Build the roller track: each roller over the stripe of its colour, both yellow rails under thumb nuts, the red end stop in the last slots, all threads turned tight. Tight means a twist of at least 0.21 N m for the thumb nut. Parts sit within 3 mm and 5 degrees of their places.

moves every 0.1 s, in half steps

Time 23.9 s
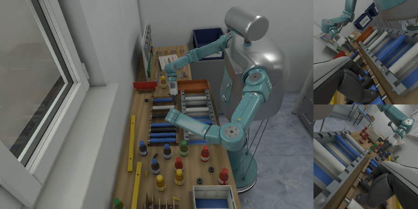C541 R507730522500600499497499400016t516525624i516569626m506543573e549691602 L507727458499600500497500400017t516476625i516431626m506457573e560673392

R404504525 L400518485500500500500
R416518524 L408532486
R434534520502502500500 L424546488
R461538512 L453546493
R483532506 L479536496
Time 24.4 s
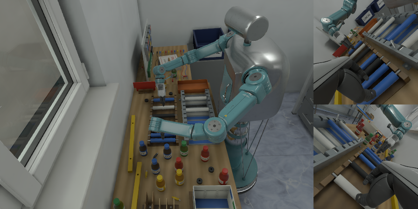C541 R488736528500600500496500400016t516525624i516569626m506543574e544688593 L486735455500600500496500400017t516476625i516431626m506457574e547678407

R496518500 L496522496
R500506500 L500508498
hold
hold
R500512500 L500512498
R500524498500498500500 L498526498498500498500
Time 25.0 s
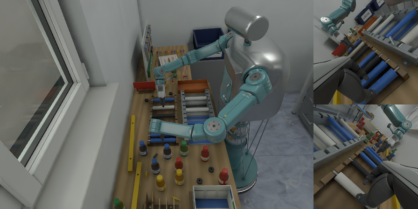C541 R487738528500600500496500400016t516525624i516569626m506543574e544689592 L485738455499600500497500400017t516476625i516431626m506457574e547679408

R500532498 L498534500
R500532500 L500532500
R500526500 L500526500
R500516500 L500516498
Li499500500
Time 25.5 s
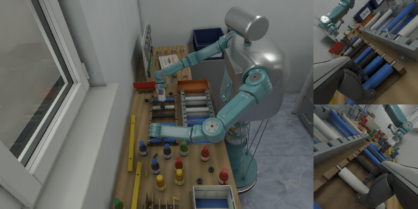C541 R487746528500600500497500400016t516525624i516569626m506543574e545692589 L485746454500600499497499400016t516476625i516432626m506457574e546682411

R500502500
L500502502i499499500
hold
Rt500502500i500495499 Lt500496500i500503500
Rt500505500i500493499 Lt500494500i500505500
Li500505500
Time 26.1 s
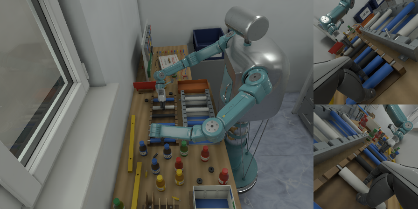C541 R487746528500600500497500400012t516527624i516566625m506543574e545692589 L485746454500600499496499400012t516473625i515435626m506457574e546682411

Rt499501500i499501500 Lt500499500i500502500
Rt500506498i501494498m500500499 Lt500492498i501508498m500500499
Rt501514496i502486496m500500497 Lt501484495i502516495m500500497
R500498500t502520493i503480493 L500498500t502478493i504521492
R502484500t502519494m500500497 L502486500m500500497
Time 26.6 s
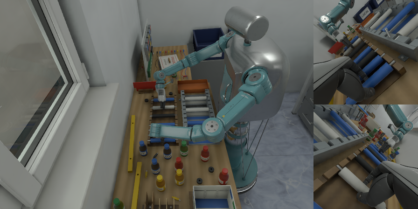C541 R487746528500600500497500400009t515529624i516564625m506543572e545692589 L485746455500600499497499400009t516471624i516437626m506457572e546682411

R506466497t502519494m500500497 L504468498t501479493i503522492m500500497
R519442488m500500497 L516446498t501478493m500500497e511472469
R537428476m500500497e499482530 L534432498m500500497e523466453
R564440461e505490530 L560440497e539472439
R583464448m500500497 L582458497m500500497e555480435
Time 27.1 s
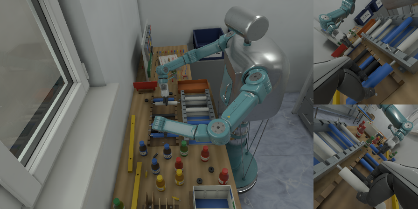C541 R495732523499600500497500400009t515530624i515564625m506543567e545689595 L492733454500600498497498400009t515471625i515437625m506456568e551676401

R590484443 L594478495e563484436
R592494443m500500497 L598490497i504521492m500500497e566484442
R594500443 L598498497e567484450
R594498441 L598500497e566480456
R594500441m500501499 L600500497m500499498e566478460
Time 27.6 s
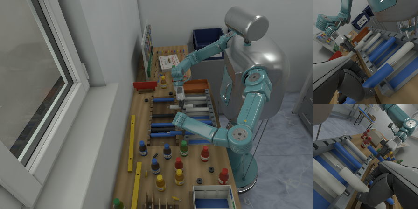C541 R517730509499600500497500400009t515530624i515564625m506544564e548694595 L515730453500600498497498400009t515471625i516437626m506456564e569671386

R592504441 L600502497e564472465
R588508444 L594506495
R582512446 L584512497
R562516461500498500500 L558518497
R536518478 L532520498
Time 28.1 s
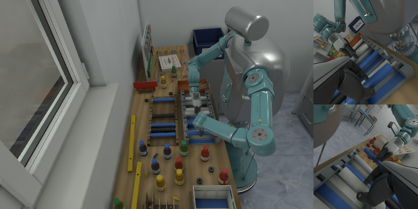C541 R541732494500600500497500400009t515530624i515564625m506544563e550701586 L539732452500600499497499400010t515471625i516437626m506455562e584665379

R513512492 L512514501
R504504498
hold
R500500500
R500502500 L500500500
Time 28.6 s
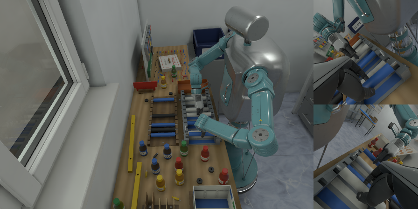C541 R544735492499600500498500400009t515530624i515564625m506544563e551702585 L542734452500600499497499400010t515471625i516437626m506455562e584665379

R500512498500502500500 L500512500502500496500
R502524496500502502500 L500524500503498494500t503478492
R502530498 L500530500
R500530500 L500528500
R500524500 L500522500
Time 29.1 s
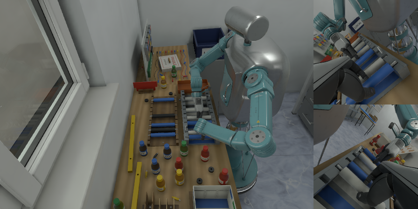C541 R544741492499600500497500400009t515529624i515563625m506544563e553704586 L542741452503600500497501400009t516471624i516437626m506455562e583668380

R500516500 L500516500
L500508500
hold
hold
hold
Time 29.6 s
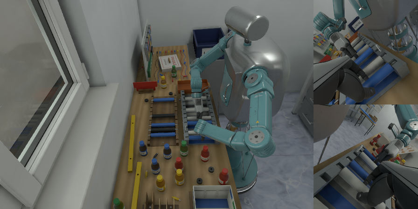C541 R544742492498600500497500400009t515529624i515563625m506544563e554705586 L542742452503600500497501400009t516471624i516437626m506455562e583668380

Rt501514496i502488496 Lt502485496i501515495
Rt500504499i500496499 Lt500496499i500504499
Rt500499500i500501500 Lt500501500i500499500
R500500500t500499500i500502500 L500496500t500501500i501499500
R500488500t500499500i500503500 L498486500t501501500i501498500
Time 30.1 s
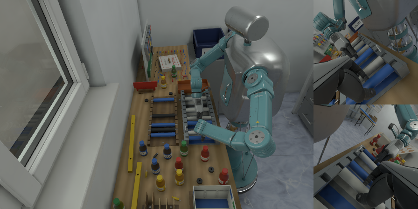C541 R544742492499600500497500400013t515527624i515564625m506544563e554705586 L542742452503600500497501400013t516473625i516435626m506455562e583668380

R496472502t500499500 L494470501t500502500i500498500
R481452506500500500500 L476450505t500503500i500497500
R461444510t500498500i500501500m500499504 L455438511t500502500i500497500m500501504
R436458517i500502501m500500506 L429446516t499501500i499498500m500501506
R414478522t500499500m500500506 L412462520m500499507
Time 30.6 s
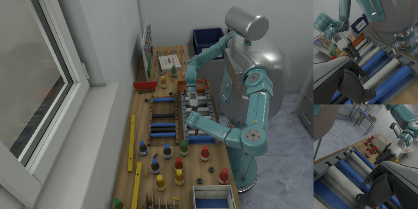C541 R536731494498600500497500400015t515525624i515567625m506544567e549699587 L533730454503600500497500400016t516475625i516432626m506456566e578668381

R402492525500500498500i500502500m500500503 L402478523500502502500m500500506e428522536
R400498525m500500502 L400488523m500500505e426520543
R400500527m500500502 L400496523m500501504e427520549
R400502525m500500502 L400502523500500502500m500500502e430518554
R400504525m500500502 L400510521498500504500m500500501
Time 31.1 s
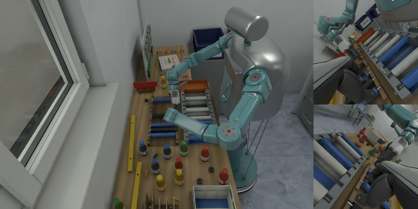C541 R507731501500600499497499400017t515525624i515569625m507544571e544692586 L504727461502600501496501400017t515476625i515431626m506457573e558674394

R404510525500500500500m500500502 L404518521
R410520524m500500502 L414534520
R420530521m500500502 L427546516m500500501
R445532514502502500500 L455546509
R473530507 L480538504
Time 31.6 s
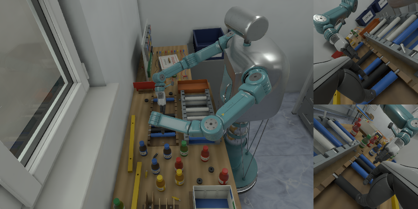C541 R488736507501600500497500400017t515525624i515569625m507543574e540687576 L486735465502600500496500400017t515476625i515431626m507457574e544679411

R492518503 L496522500
R498506502500500502500 L500506500500500502500
hold
hold
R500512500 L500512500500500502500
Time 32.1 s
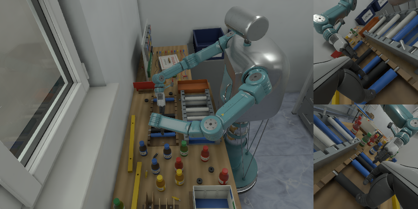C541 R487738507500600500497500400017t515525624i515569625m507544574e540687575 L485738465501600500496500400017t515476625i515431626m507457574e544680412

R498524500 L498524500
R498530500 L498530500
R500530500 L498532500
R500524500 L500526498
R500516500500500502500 L500516500
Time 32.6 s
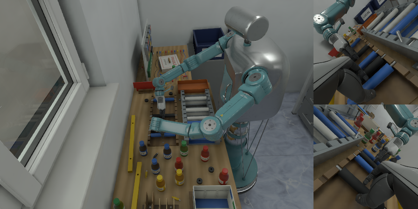C541 R486745507500600500497500400017t515525624i515569625m507544574e541690573 L485745465500600500496500400017t515476625i515432626m507457574e544683414

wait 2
L500502500i499498500
hold
Rt500503500i500499500 Lt500497500i500502500
Rt500505500i500497500 Lt500494500i500505500
hold
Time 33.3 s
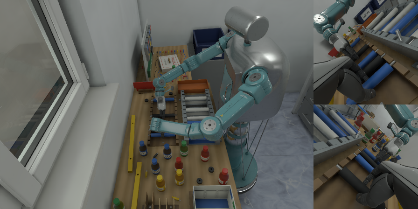C541 R486746507499600500497500400014t515527624i515568625m507544574e541690573 L485746465500600501496501400013t515473625i515434626m507457574e544684415

Rt500504500i500497500 Lt500499500i500503500
Rt500501500i500496500 Lt500492498i501507498m500500499
R500502500t500503499i500497499 Lt501484495i502515495m500500497
Rt501511497i501490497m500500498 Lt502479493i504520492
Rt502519494i503483495m500500497 Lm500500497
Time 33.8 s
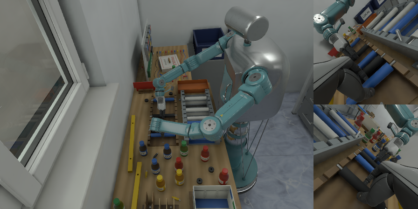C541 R486746507499600500497500400009t515530624i515565625m507544573e541690573 L485746465500600500496500400009t516471624i516437625m507457572e544684415

R500496500t502520493i503482494m500500497 L500496500t502479493i503520493m500500497
R502482500i503482494m500500497 L500482500m500500497
R504462502i502481494m500500497 L502464500500500502500m500500497
R515436510m500500497 L509436505e503468473
R529414523m500500497 L522416514m500500497
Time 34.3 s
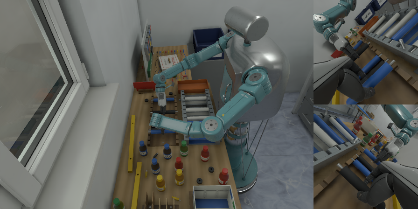C541 R489736508499600500497500400008t516531624i515565625m507544568e541689577 L486736466499600500496500400009t516471624i515437625m507456568e545680411

R549418539e507486584 L543420527
R568436553m500500497 L565440541t501479493m500500497
R582460563 L580464551
R588478567t501518494m500500497 L587484557
R590492568 L591498558m500499498
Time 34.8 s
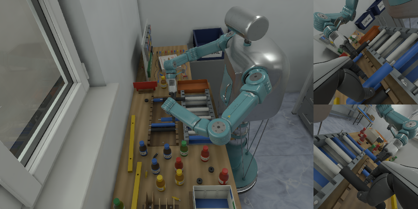C541 R506724522499600500496500400008t516531624i515565625m507544564e547688601 L503725476498600500496500400009t515471624i515437625m507456564e550676402

R590498568 L593500558e511500489
R590502568m500501499 L593498558
R590504570 L591500558
R590508570 L591506560
R588514569 L591512558500500498500
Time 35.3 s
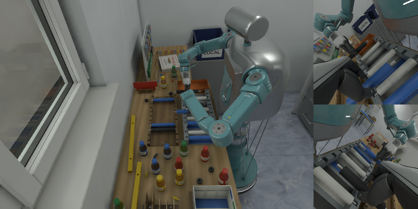C541 R533725542499600500496500400008t515531624i515565625m507545563e565688624 L530726493499600500496500400010t515471624i515437625m507455563e551678402

R582528563 L585524555
R571540554 L574534548
R546544535 L548538531
R522538516 L524534513
R504522504 L506520503
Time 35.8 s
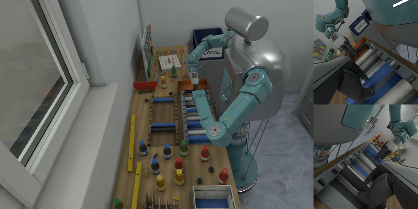C541 R546734552499600500497500400008t515531624i515565625m507545563e582684636 L544734502499600500496500400010t515471624i515437625m507455563e551686407

R500508500
hold
hold
R500510502500498498500 L500512500500502498500
R498522504500496498500 L502524500
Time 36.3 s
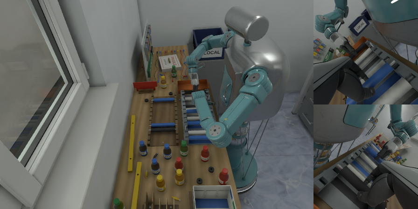C541 R546736552500600500498500400008t515531624i515565625m507545563e583685635 L544736502500600500496500400010t515471624i515437625m507455563e551687407

R498530504 L502528500
R500528502 L500528500500502500500
R502522500 L500522500
R500516500 L500516500
L500508500
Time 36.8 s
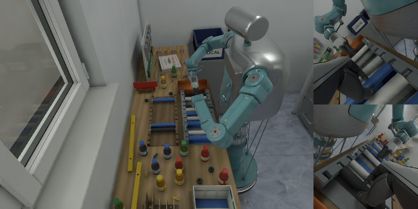C541 R546742552500600500498500400008t515531624i515565625m507545563e583687635 L544742502500600500495500400010t515471624i515437625m507455563e553689408

R500502500
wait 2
Rt501517495 Lt501480493i503519493
Rt500508498i501491498 Lt501490497i502509497
Rt500500499i500501500 Lt500501500i500499500
R500498500t500499500
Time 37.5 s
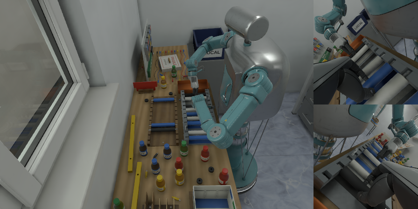C541 R546742552500600500498500400010t515530624i515566625m507545563e583687635 L544742502500600500495500400011t515472624i515437625m507455563e553689408

Rt500499500i500502500 L500498500t500501500i500498500
R498488500t500498500i500502500 L500486500t500502500i500497500
R492472499 L498470498t500503500i500496500
R474454499i500501500 L487450495m500500501
R453444497t500498500m500499504 L473442493m500501505
